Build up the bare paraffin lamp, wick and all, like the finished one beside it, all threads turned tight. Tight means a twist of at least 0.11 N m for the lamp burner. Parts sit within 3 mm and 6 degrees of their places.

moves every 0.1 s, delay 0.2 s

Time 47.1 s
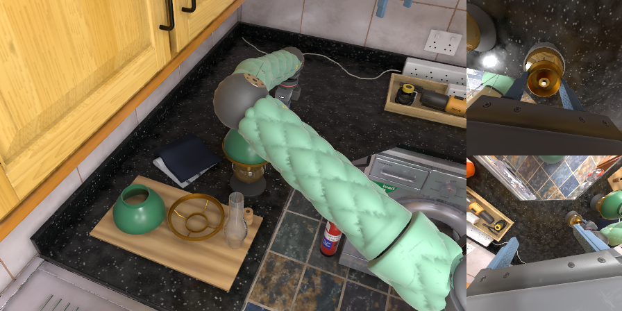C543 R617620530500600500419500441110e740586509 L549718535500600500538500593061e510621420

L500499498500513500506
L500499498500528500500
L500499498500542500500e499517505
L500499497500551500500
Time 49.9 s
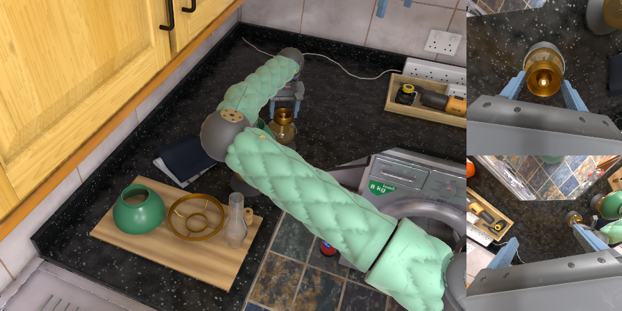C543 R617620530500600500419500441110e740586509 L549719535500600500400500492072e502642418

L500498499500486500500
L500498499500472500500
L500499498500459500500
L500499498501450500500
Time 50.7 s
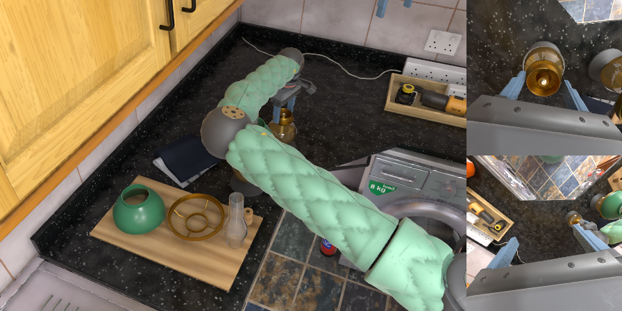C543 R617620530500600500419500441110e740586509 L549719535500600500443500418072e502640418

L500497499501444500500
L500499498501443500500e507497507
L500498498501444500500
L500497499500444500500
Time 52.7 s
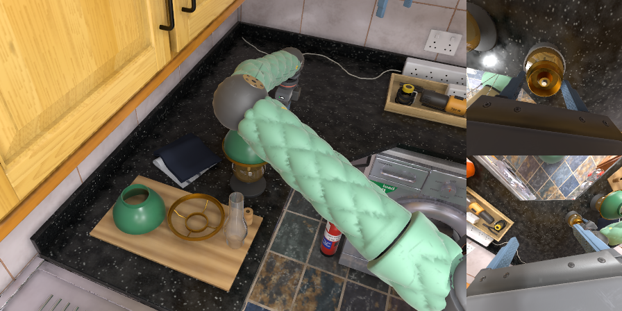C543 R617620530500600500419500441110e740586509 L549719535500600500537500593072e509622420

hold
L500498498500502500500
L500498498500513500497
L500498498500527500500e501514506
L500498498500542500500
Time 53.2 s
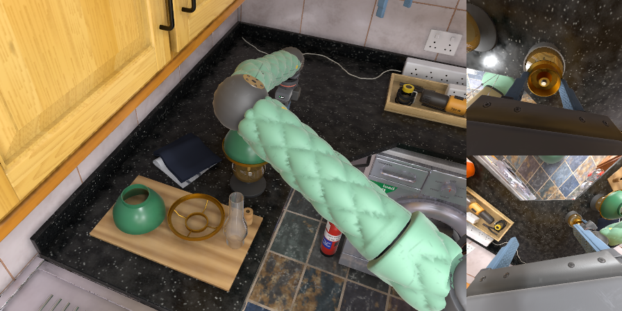C543 R617620530500600500419500441110e740586509 L549719535500600500539500592061e509622420

L500498498500551500500
L500498497500555500500e499518505
L500498497500556500500
L500498497500556500500
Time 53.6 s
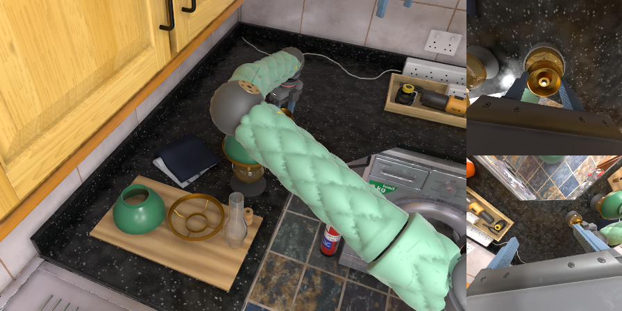C543 R617620530500600500419500441110e740586509 L549719535500600500582500557061e507626420

L500498497500557500500
L500498497500556500500e501517506
L500498497500556500500
L500498497500555500500
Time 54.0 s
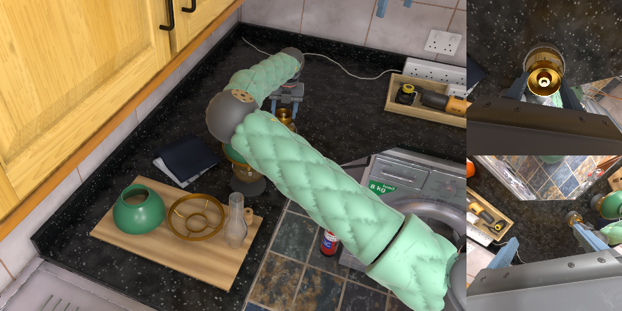C543 R617620530500600500419500441110e740586509 L549719535500600500597500478061e505631419

L499498497500555500500
L499498497500555500500e502515506
L499498497500557500500
L499498497500557501500
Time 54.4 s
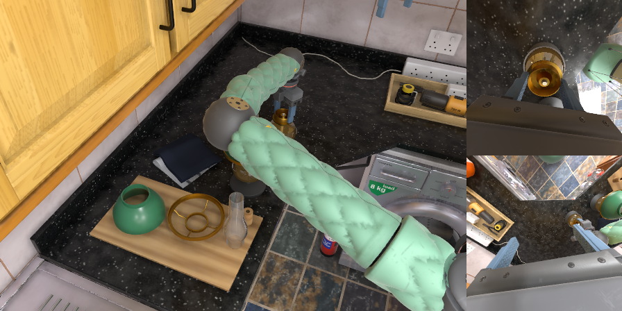C543 R617620530500600500419500441110e740586509 L549719535500600500549500413061e503635418

L499498497500555501500
L499498497500555500500e504513508
L499498498499556500500
L499498498500556501500
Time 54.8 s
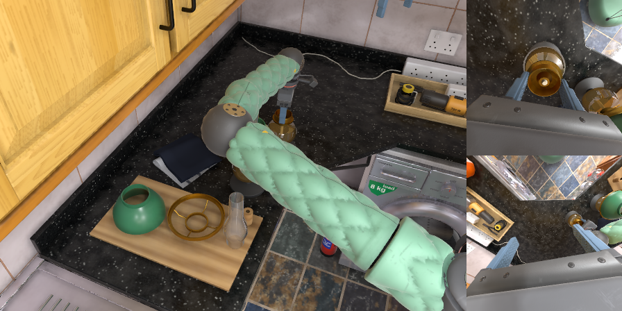C543 R617620530500600500419500441110e740586509 L549719535500600500468500405061e502639418

L499498498500553501500
L499498498500547500500e505510508
L499498498500535500500
L499498498500520501500
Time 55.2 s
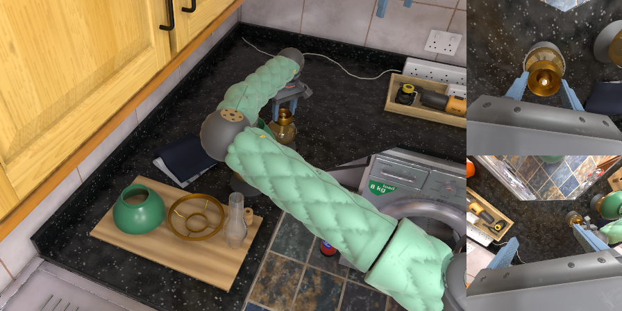C543 R617620530500600500419500441110e740586509 L549719535500600500409500459061e502642418

hold
hold
hold
L499498498500499500512
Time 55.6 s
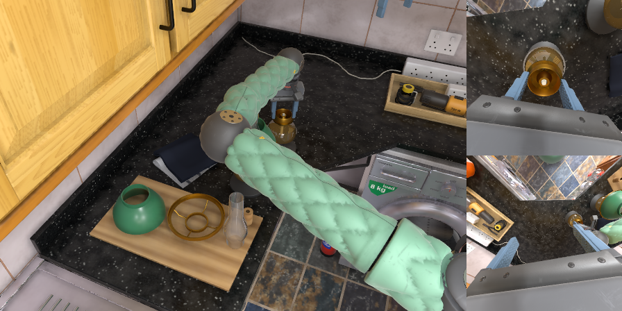C543 R617620530500600500419500441110e740586509 L549719535500600500400500493061e502643418

hold
hold
hold
L500499499500493500500
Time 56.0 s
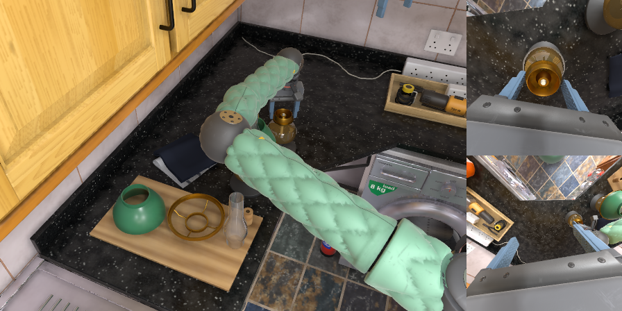C543 R617620530500600500419500441110e740586509 L549719535500600500400500492073e501643417

L500499499500480500500
L501498498500465500500
L500498498500453500500e507498508
L500498498500446500500
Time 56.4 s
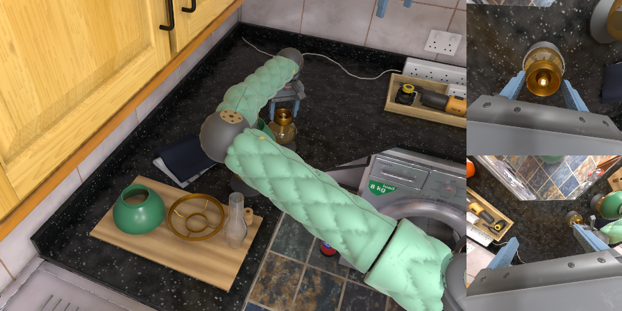C543 R617620530500600500419500441110e740586509 L549719535500600500404500472073e502643418

L500498498500444500500
L500498498500445500500
L500499498500444500500
L500499498500445500500e507497507
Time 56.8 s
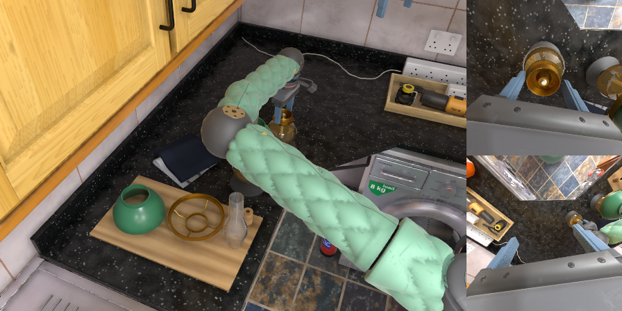C543 R617620530500600500419500441110e740586509 L549719535500600500443500418073e502640418

L500498498501445500500
L500497499501444500500
L500498498500444500500
L500498499500444500500e508498508
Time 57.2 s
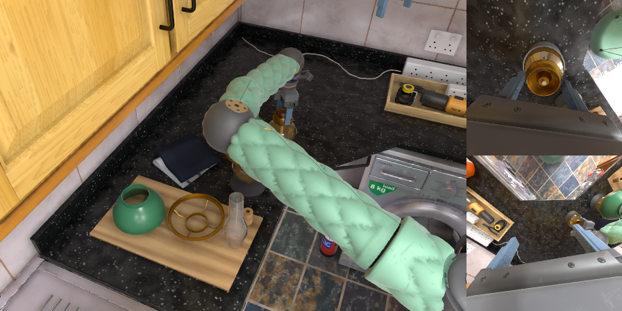C543 R617620530500600500419500441110e740586509 L549719535500600500523500403073e503636418

L500499499500445500500
L500498498501445500500e508496508
L500498498501444500500
L500498499500443500500
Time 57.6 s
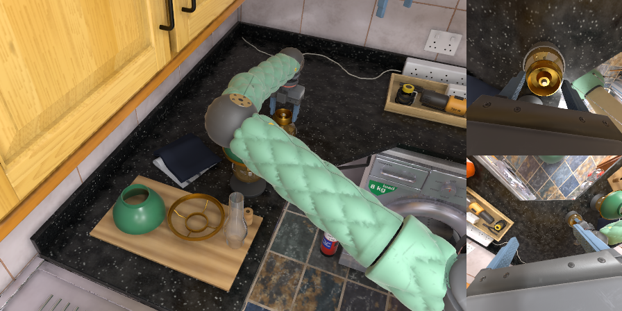C543 R617620530500600500419500441110e740586509 L549719535500600500592500461073e505633419

L500499499500444500500e510496510
L500498499500445500500
L500497498501444500500
L499499498500449500500
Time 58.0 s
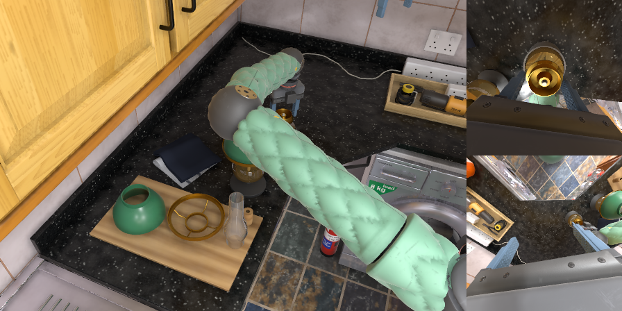C543 R617620530500600500419500441110e740586509 L549719535500600500595500532073e507628420

L499498498500458500500e510497509
L500498499500472500500
hold
L500499498500497500500
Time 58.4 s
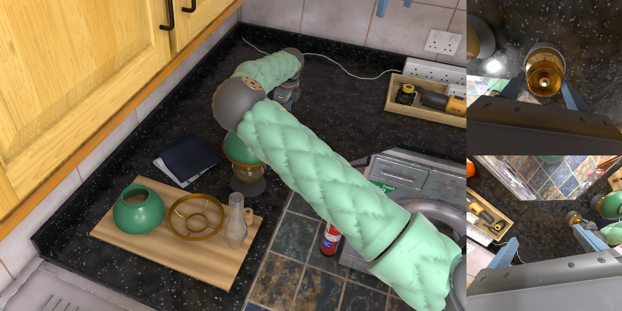C543 R617620530500600500419500441110e740586509 L549719535500600500543500590073e509623420

hold
L500498498500500500481
hold
L500498499
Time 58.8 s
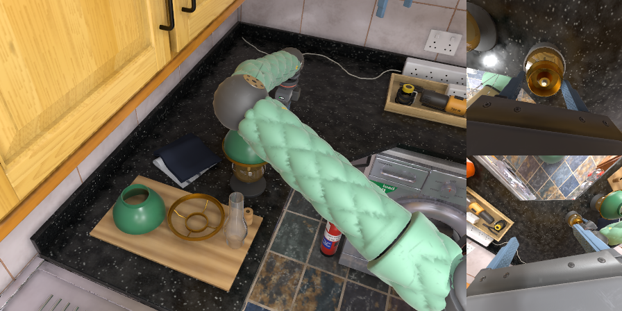C543 R617620530500600500419500441110e740586509 L549719535500600500537500593073e509622420

hold
hold
hold
L499498498501509500500
L499499498501523500490
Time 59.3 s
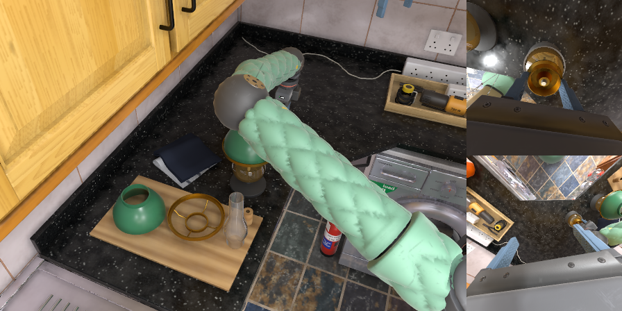C543 R617620530500600500419500441110e740586509 L549719535500600499537500593061e509622420

L500499498500537500500
L500499498500548500500
L500499498500555500500e499518505
L500499498500556500500
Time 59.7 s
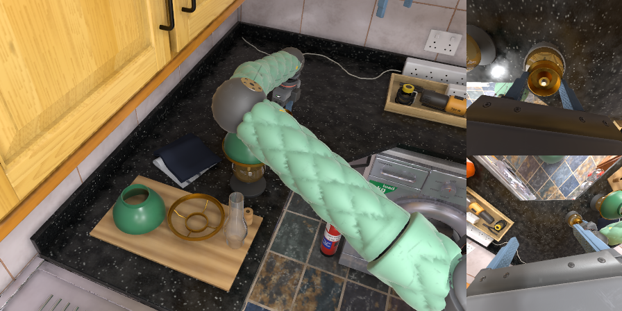C543 R617620530500600500419500441110e740586509 L549719535500600500557500582061e508624420

L500499498500555500500
L500499497500556500500
L500499497500556500500
L500499497500556500500e501517506
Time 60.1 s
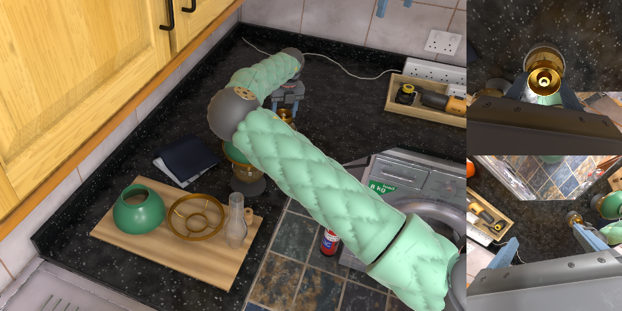C543 R617620530500600500419500441110e740586509 L549719535500600500600500506061e506629419

L500499497500557500500
L500499497500555500500
L500499497500556500500e502516506
L499499497500556500500
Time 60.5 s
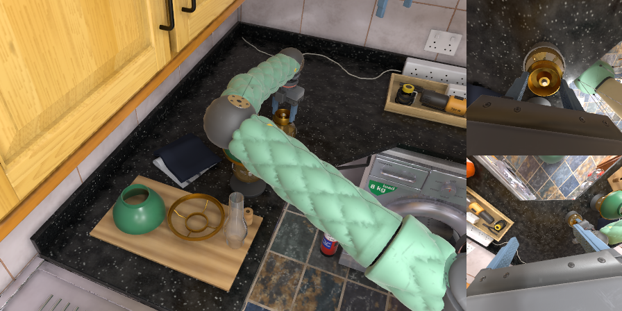C543 R617620530500600500419500441110e740586509 L549719535500600500571500429061e504634418

L499499497500556500500
L499499497500555501500e504513508
L499499497500555501500
L499499498500555500500
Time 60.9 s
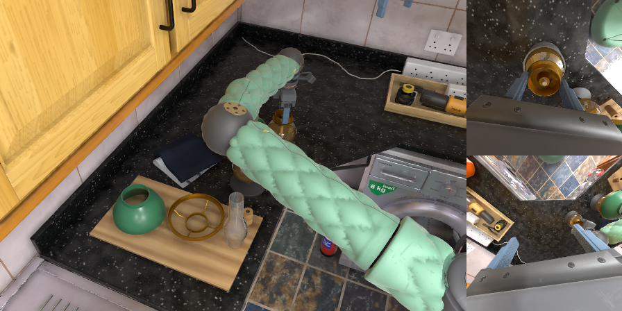C543 R617620530500600500419500441110e740586509 L549719535500600500495500400061e503638418

L499499498499552500500
L499499497499545500500e505509507
L499499497500536500500
L499499498500529501500
